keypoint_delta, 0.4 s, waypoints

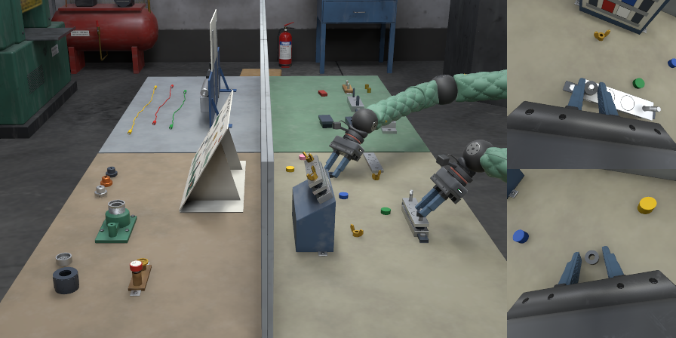R 256 832 2025, -57 72 -40, -57 0 82, 40. L 459 776 1610, -69 72 -8, -12 0 99, 24. Camera 1730, 0 38 93, 100 1 0

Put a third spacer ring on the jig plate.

R500500500500500500500500500 L500509499501501489498501513
